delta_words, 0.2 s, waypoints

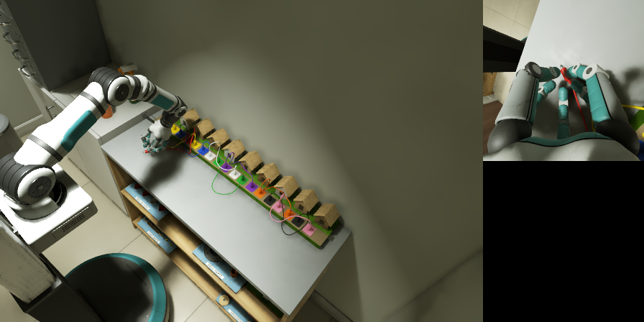R -359 1163 1042, -54 82 -18, 78 57 26, 28, tips 0 -22 147, 21 -7 147, 13 18 146, -13 18 147, -21 -7 146. Base. Camera 1203, 4 77 64, 100 -6 0

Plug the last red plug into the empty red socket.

R left 6 down 20 tipaway 1 open 1t500500500i500500500m500500500r501499499l500500500 B500501500
